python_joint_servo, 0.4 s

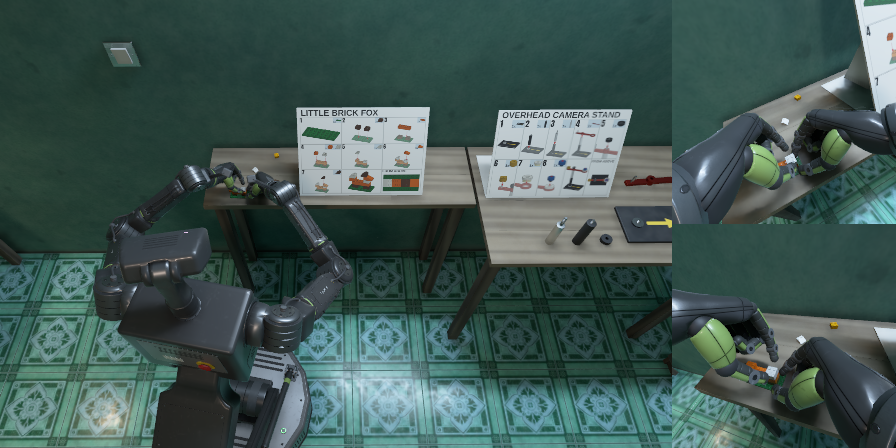R joints 54 18 -46 92 52 -64 55, 556 50 794, -11 64 -76, 98 18 0, 7, tips 17 32 124, 15 64 126, 7 43 73, -10 40 65, -21 39 59. L joints 59 29 -45 106 42 -85 66, 555 72 827, 8 -40 -91, -99 -10 -4, 10, tips 16 -29 124, 15 -64 126, 7 -44 66, -10 -42 58, -21 -40 53. Torso joints 221. Base. Camera -354 -431 2108, 54 10 -84, 19 -98 0
right.servo_j([0.941, 0.309, -0.795, 1.605, 0.913, -1.121, 0.958])
right.gripper.move(0.007)
right.move_thumb(0.017, 0.032, 0.124)
right.move_index(0.015, 0.064, 0.126)
right.move_middle(0.007, 0.043, 0.073)
right.move_ring(-0.010, 0.040, 0.065)
right.move_little(-0.021, 0.039, 0.059)
left.servo_j([1.026, 0.504, -0.783, 1.853, 0.727, -1.480, 1.160])
left.gripper.move(0.010)
left.move_thumb(0.016, -0.029, 0.124)
left.move_index(0.015, -0.064, 0.126)
left.move_middle(0.007, -0.044, 0.066)
left.move_ring(-0.010, -0.042, 0.058)
left.move_little(-0.021, -0.040, 0.053)
torso.move(0.221)
base.move(0.000, 0.000, 0.000)

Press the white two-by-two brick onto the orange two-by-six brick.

right.servo_j([0.938, 0.308, -0.798, 1.604, 0.911, -1.122, 0.959])
right.gripper.move(0.005)
right.move_thumb(0.015, 0.032, 0.124)
right.move_index(0.015, 0.062, 0.126)
left.servo_j([1.055, 0.490, -0.799, 1.845, 0.723, -1.518, 1.154])
left.move_thumb(0.015, -0.029, 0.124)
left.move_index(0.015, -0.065, 0.126)
left.move_middle(0.007, -0.043, 0.072)
left.move_ring(-0.010, -0.042, 0.064)
left.move_little(-0.021, -0.039, 0.059)
